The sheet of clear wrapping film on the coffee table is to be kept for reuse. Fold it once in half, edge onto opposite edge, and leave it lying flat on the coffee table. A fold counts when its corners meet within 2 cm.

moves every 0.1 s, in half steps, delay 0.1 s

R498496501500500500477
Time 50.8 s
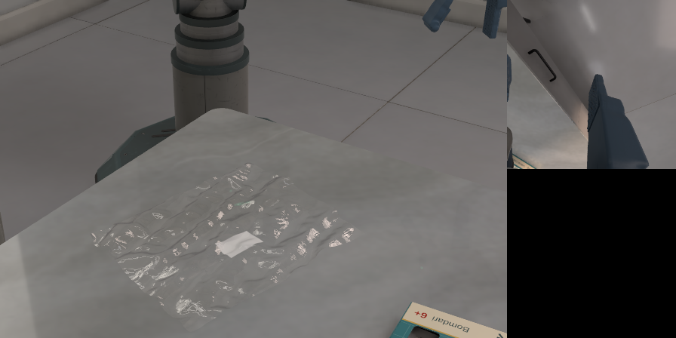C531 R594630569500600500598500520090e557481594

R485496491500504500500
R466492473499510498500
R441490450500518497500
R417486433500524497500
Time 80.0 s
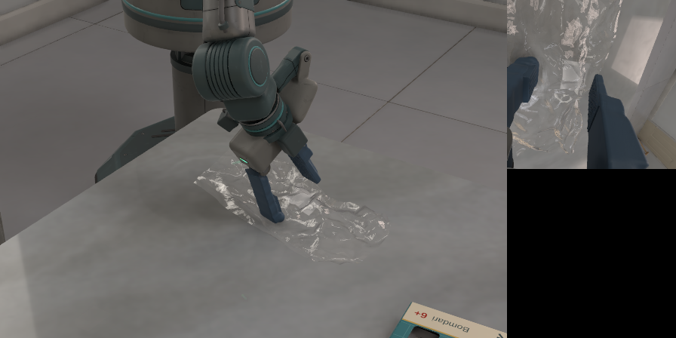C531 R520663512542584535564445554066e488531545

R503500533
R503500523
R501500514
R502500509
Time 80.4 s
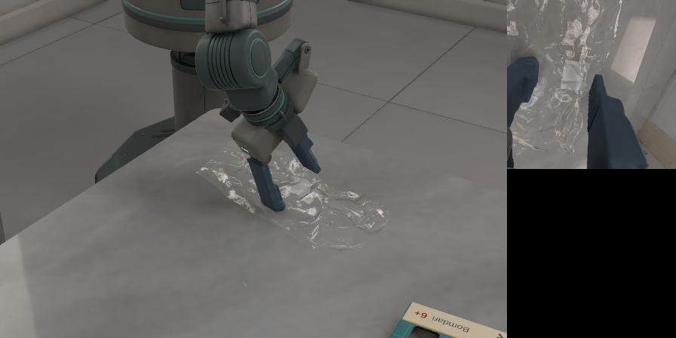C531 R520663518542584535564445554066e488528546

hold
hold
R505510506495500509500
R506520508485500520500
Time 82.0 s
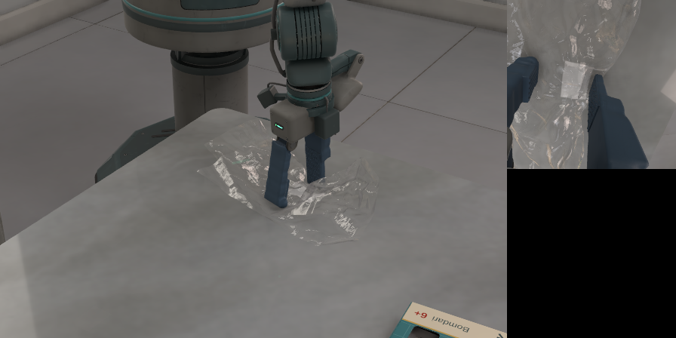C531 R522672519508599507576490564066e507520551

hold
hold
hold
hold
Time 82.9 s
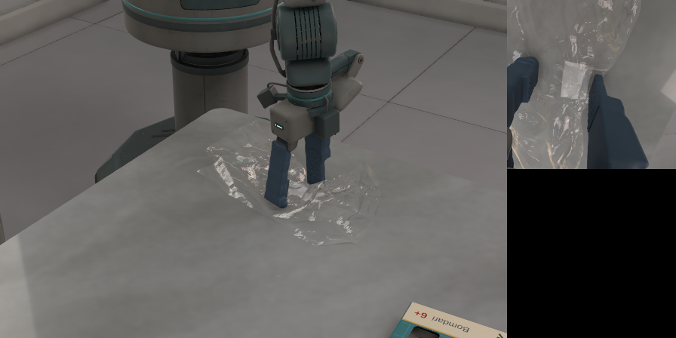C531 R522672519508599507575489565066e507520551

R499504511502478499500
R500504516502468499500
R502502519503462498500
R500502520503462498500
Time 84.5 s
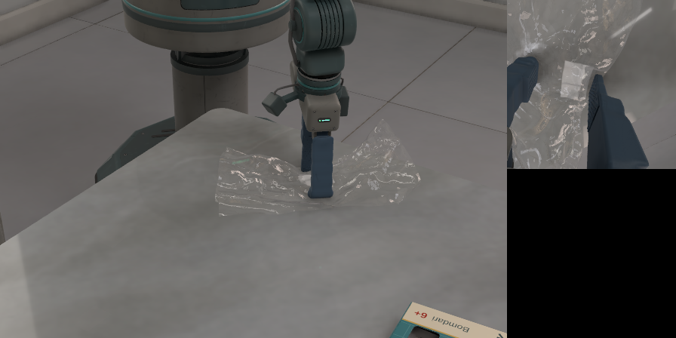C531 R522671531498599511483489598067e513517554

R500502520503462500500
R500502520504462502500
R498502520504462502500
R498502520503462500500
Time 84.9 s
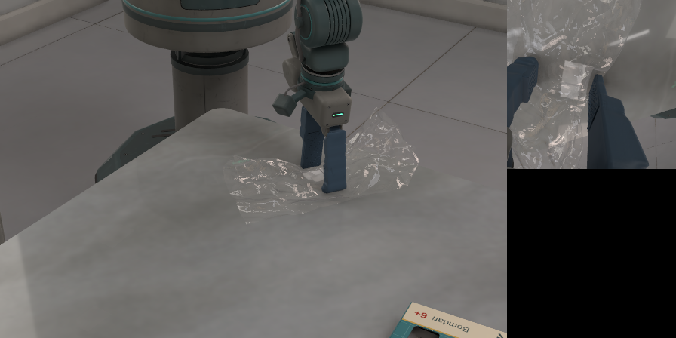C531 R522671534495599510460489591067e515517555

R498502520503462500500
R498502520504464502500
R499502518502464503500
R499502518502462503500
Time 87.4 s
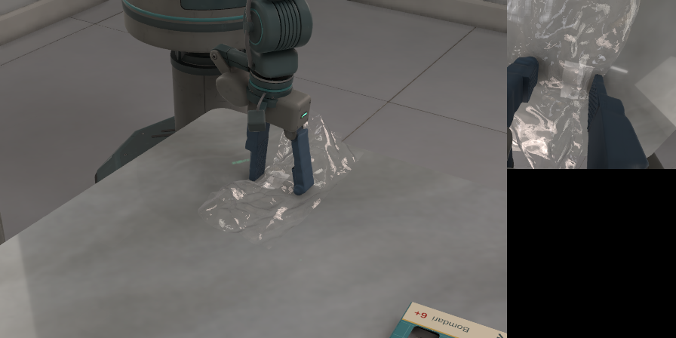C531 R499671524491599506416489553066e499517550

R463500476
R473500485
hold
hold
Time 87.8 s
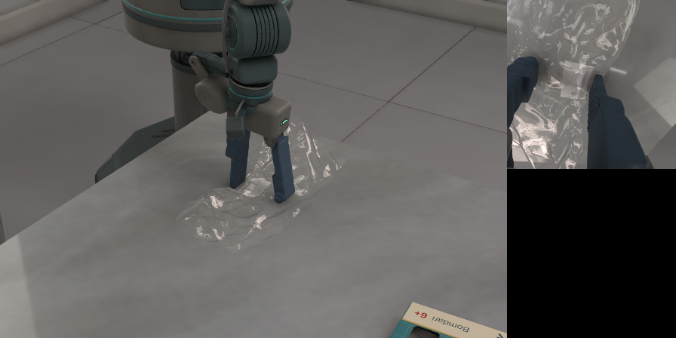C531 R494671521491599506416489553066e495517549

hold
R498482501
R500460503502500506500
R501434502506500511500
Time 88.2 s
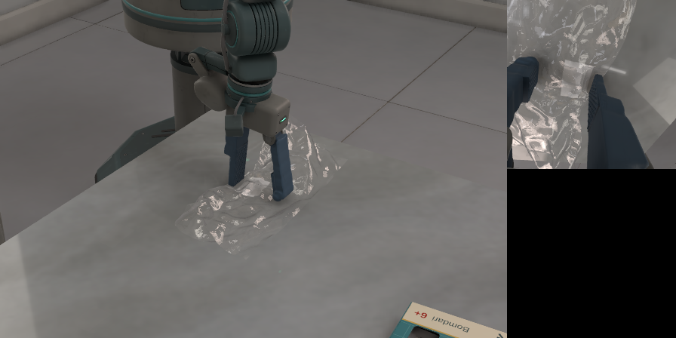C531 R494668521489599506416487553066e495514550

R502416499510500515500
R497406492513500520500
R492410486514500522500
R485430474517502525500
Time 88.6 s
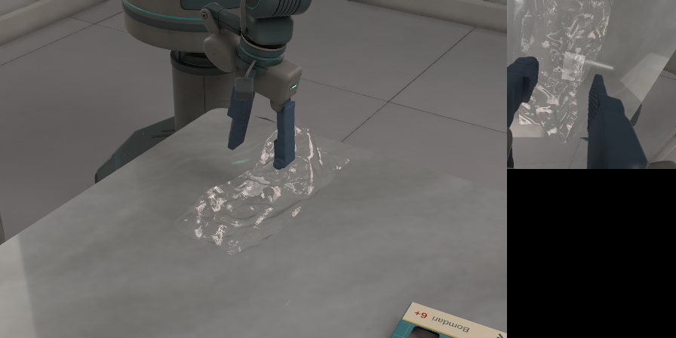C531 R493649519476596514419472551066e499504555

R479450460517502528500
R475468449517500528500
R470478442518500526500
R466486440514500522500
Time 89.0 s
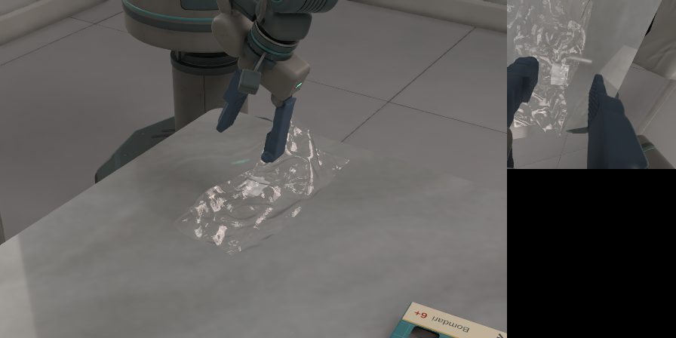C531 R488642508459587526426451547066e501513552

R466492443510500515500
R470506455
R478520469
R488516484
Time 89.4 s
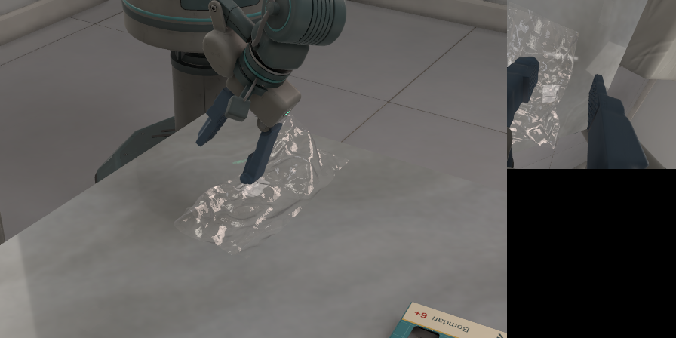C531 R482643498453583530430444544066e499525548

hold
R500498500
R500498500498500501500
hold
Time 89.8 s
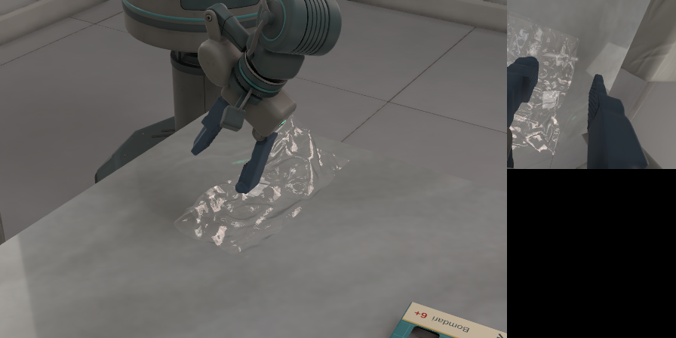C531 R482644497453583530430444545066e499526548

hold
R484524512
R470550521
R472560519
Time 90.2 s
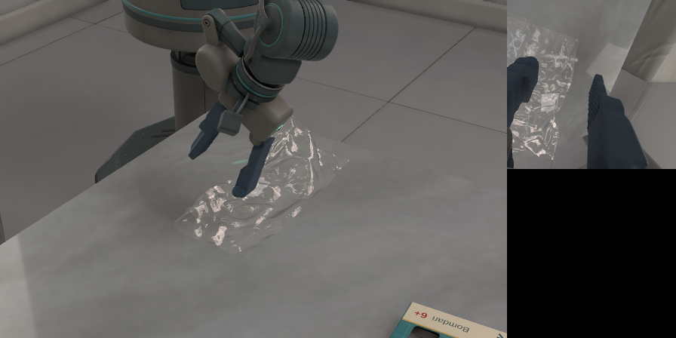C531 R478649499452583530430444545066e497529547

R485552510
R500542500
R511530494
R517520492
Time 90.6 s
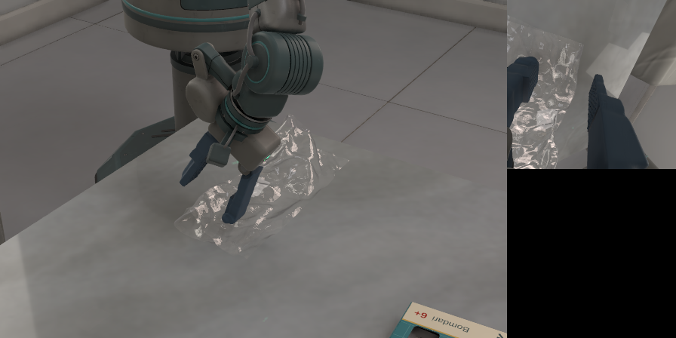C531 R478659500452583530430444545066e497537546

R513516495
R510514497
R506510498
hold
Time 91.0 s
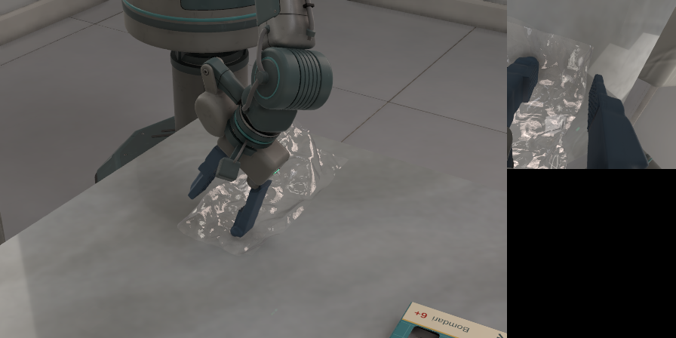C531 R480663498452583530430444545066e498542546

R500500500
hold
R500500503
R500500503500500500500
R497494502497500492500
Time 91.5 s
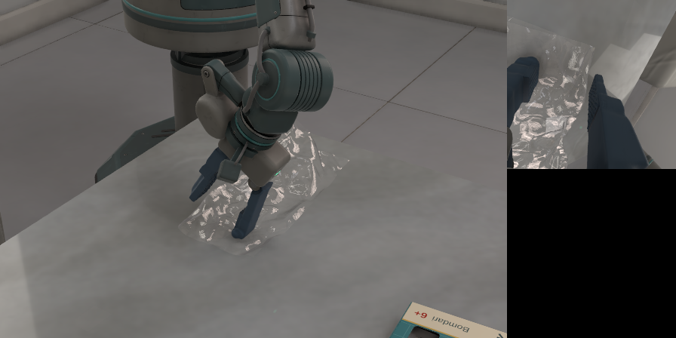C531 R480663498453583530430445545066e498542546

R494490499490500485500
R492484496483500475500
R493484498480500468500
R495486497477498464500
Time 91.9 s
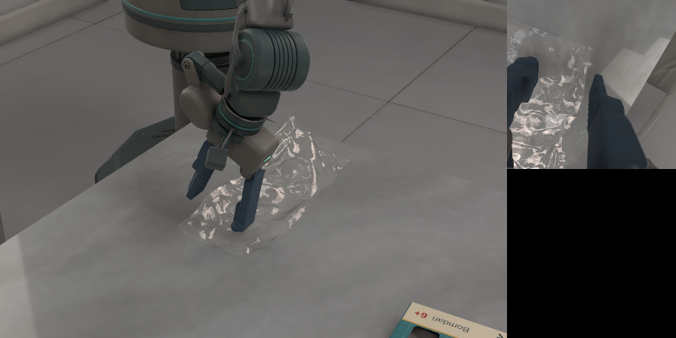C531 R479661498468593520422462550066e492528546

R498492497478500462500
R500496497478500462500
R501498494477500464500
R501500494480500468500
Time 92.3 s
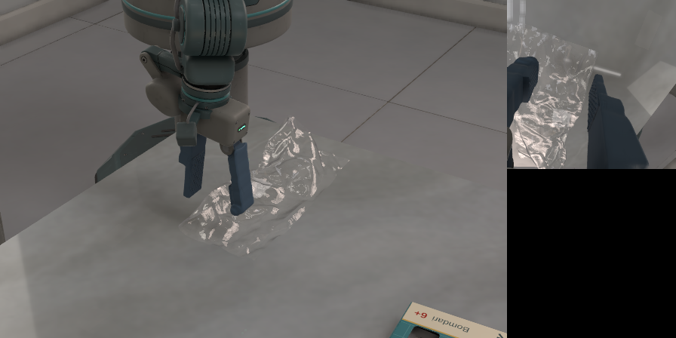C531 R479660497494600504416493553066e482517548

R501500494482500471500
R500502497485500474500
R500500497488500481500
R500498497493500491500
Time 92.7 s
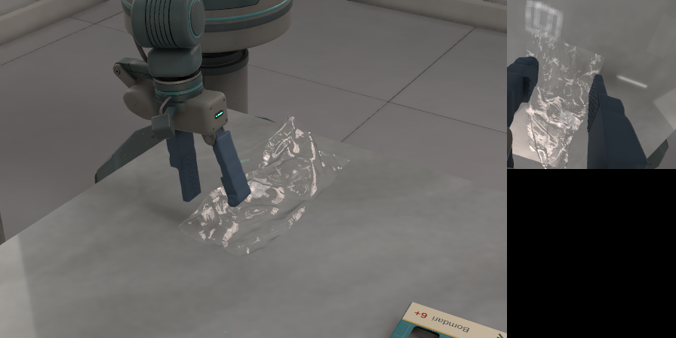C531 R479661496511599493416513553066e475515549

hold
hold
hold
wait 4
R504512502502504503500
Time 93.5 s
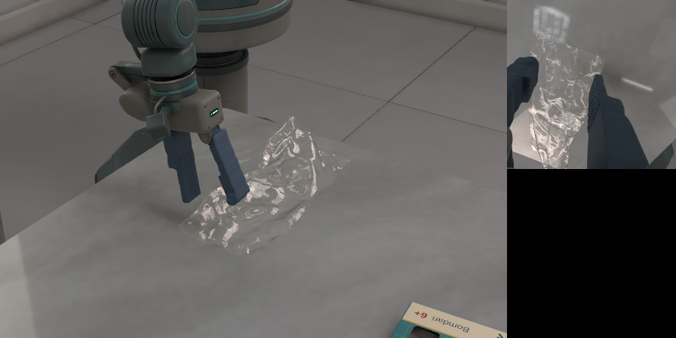C531 R479661495514599491417516553066e473515549

R507528502505508506500
R507534502505508506500
R503530500504506505500
R500524500
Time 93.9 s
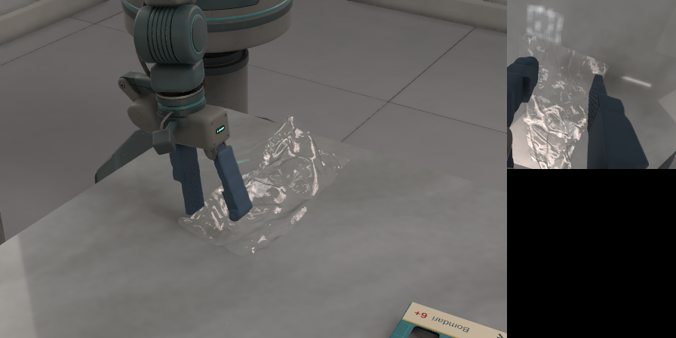C531 R480667495510599494419512557066e475519548

R500520500
R501516502
R501512502
R501504502
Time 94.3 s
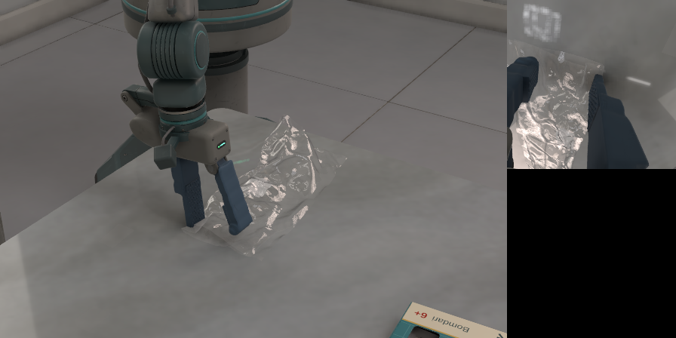C531 R480671495509599494419511558066e476524546

hold
hold
R502506503507500509500
R502506503514500522500
R501506502518500526500
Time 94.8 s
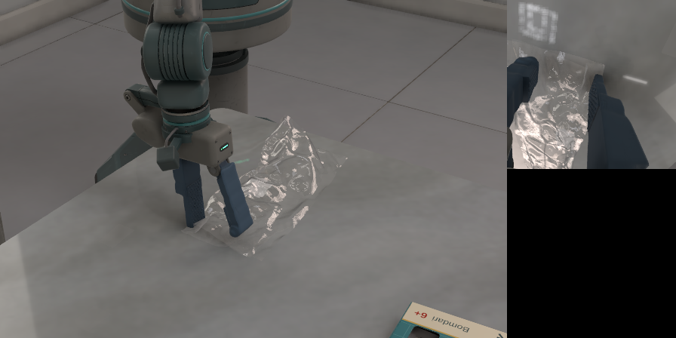C531 R480672495502600499419502558066e479526546

R500504503516500523500
R500504503508500514500
hold
R498504504501500502500
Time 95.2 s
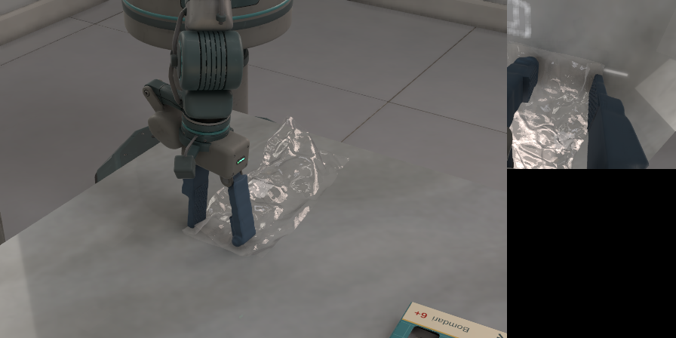C531 R480672495492599506419490558066e483529545

hold
hold
R500498500500500500500
hold
hold
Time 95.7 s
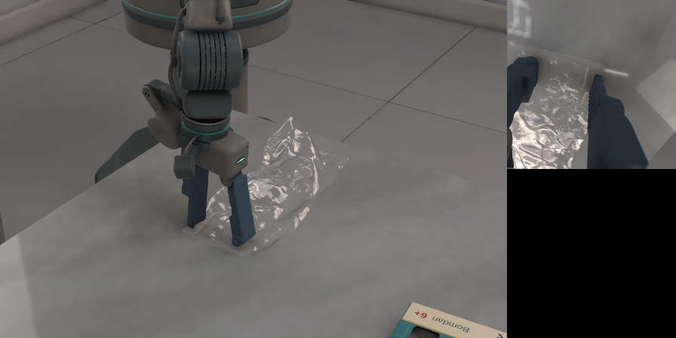C531 R480672494492599506419490558066e483529545

hold
R501500504502500503505
R499504506504500505500
hold
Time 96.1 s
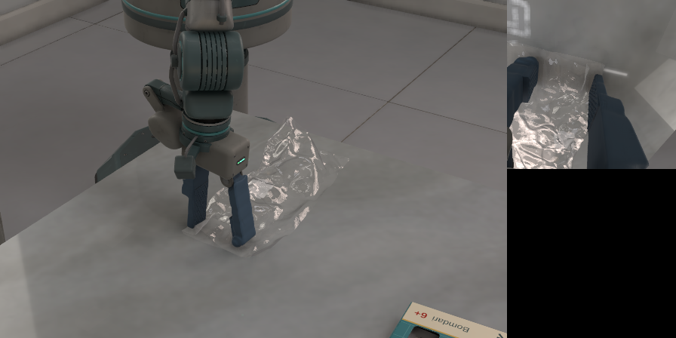C531 R480672495491599507419489558068e484529545

hold
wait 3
R501498502500500500500
hold
hold
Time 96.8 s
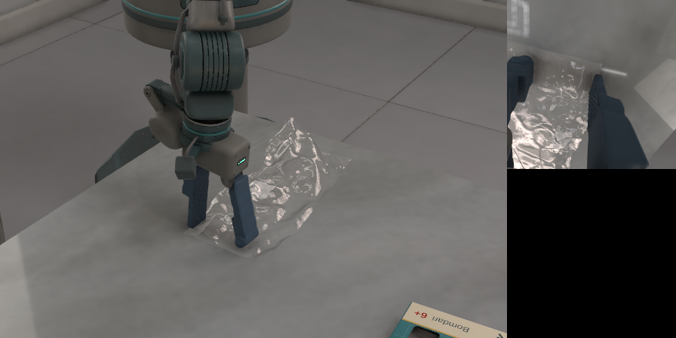C531 R480672495491599507419489557071e484529545

hold
R500500503502500503505
R498504504504500505500
hold
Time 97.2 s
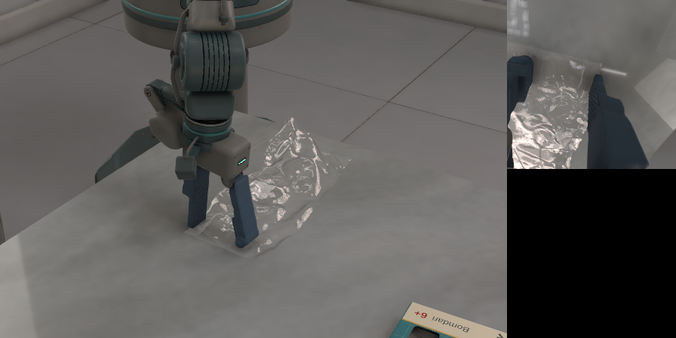C531 R480672495490599508419487557074e484530545

R498504504502500503500
hold
hold
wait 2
R501498502500500500500
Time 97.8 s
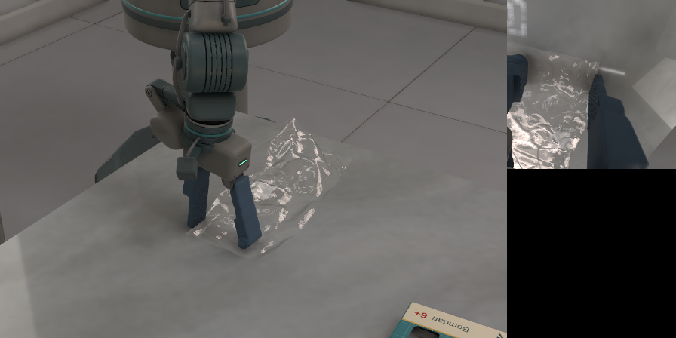C531 R480672495489599508419487557076e484530545

hold
hold
hold
R501496502500500500500
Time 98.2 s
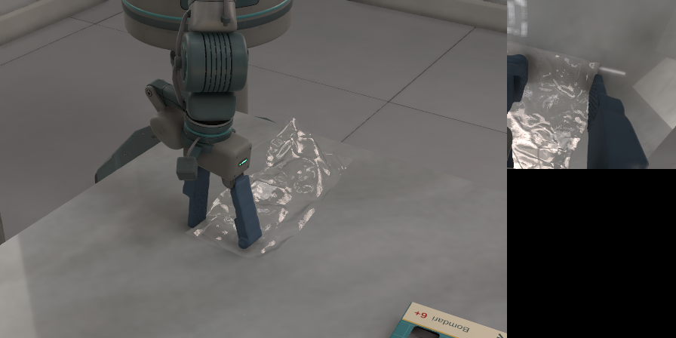C531 R480672495490599508419487557076e484530545

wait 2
R498498501
R498498501500500500505
R498502501500500503500
R498504501501500504500
R500504503
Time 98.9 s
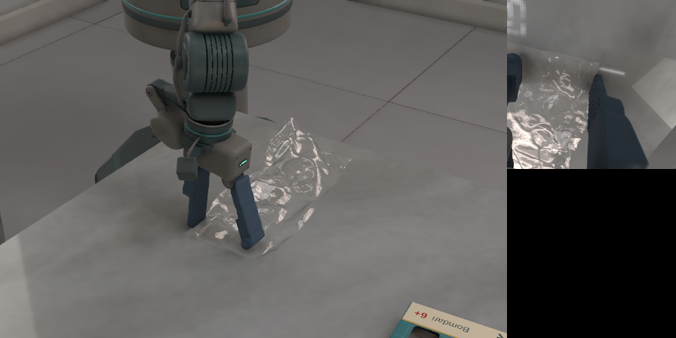C531 R480672495488599508419486557081e485530545

hold
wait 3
R501482504500500500485
R501454504
R501424502502500503500
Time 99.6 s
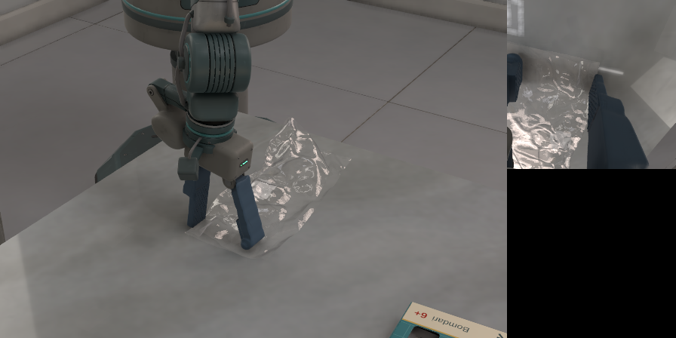C531 R480669495488599509419485557081e485526546

R503410508505500506500
R515416526507500509500
R529432551510498513500
R541450569511498514500
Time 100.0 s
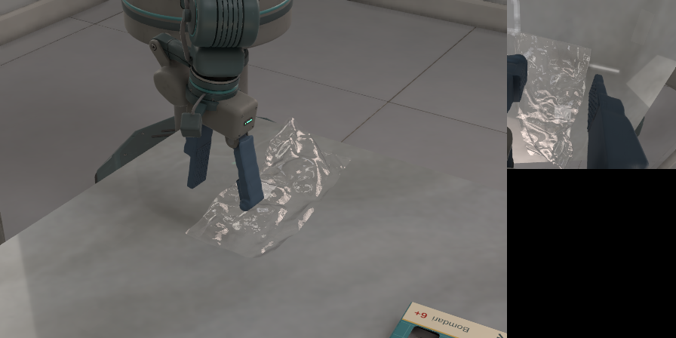C531 R481654497484598511420481557067e487515549

R548462577512498516500
R549472579511498517500
R550476580511498517500
R548478581514498517500
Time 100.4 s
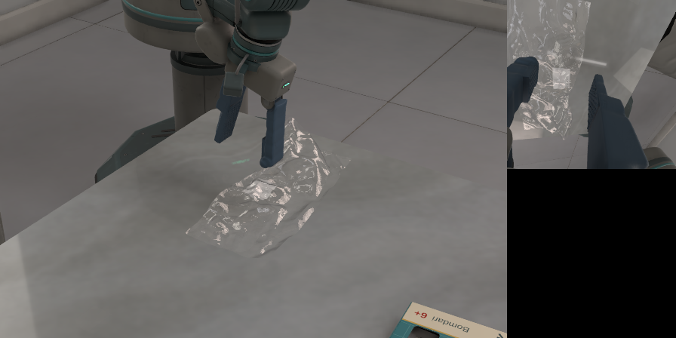C531 R492645515471594519422466553066e501504556

R548482581515498519500
R545488574514498517500
R539490566511498514500
R532492554510498513500
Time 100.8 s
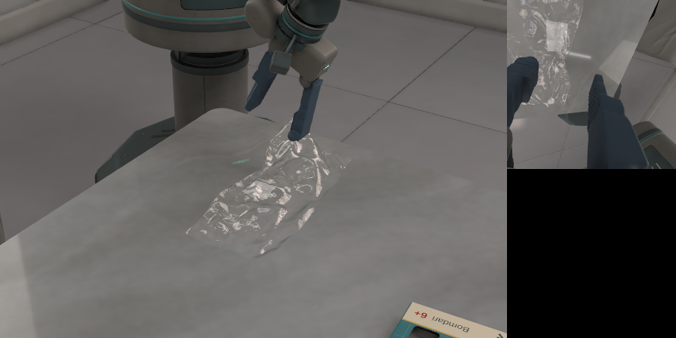C531 R501642529460588525426453548066e510503559

R525496541509500511500
R514498525505500506500
hold
hold
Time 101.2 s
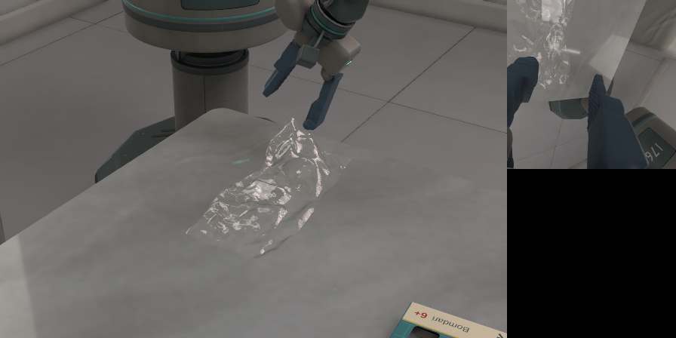C531 R507641538453583529430444545066e518504562

hold
hold
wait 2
R497498500
hold
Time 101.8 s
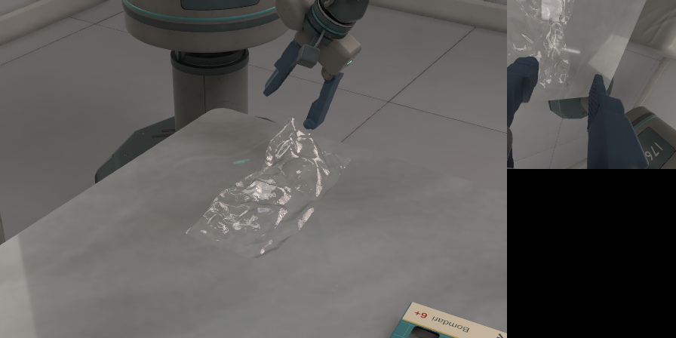C531 R507641538453583530430445545066e518504562

hold
hold
R492528476500486500494
R487556457500476500500
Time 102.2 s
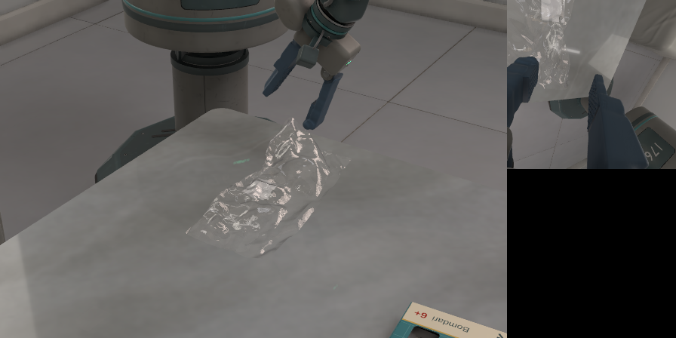C531 R506643536452583528428445542066e518506561

R490568467501482502500
R497562487
R502554499
R503542500
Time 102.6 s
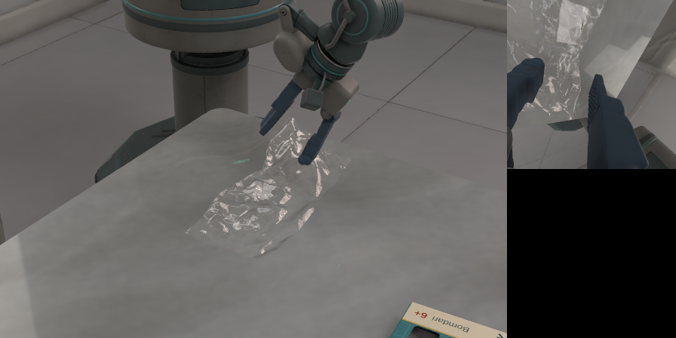C531 R505657532449583525426444536060e520519556

R503530498
R502522499
R500516500
R498510501
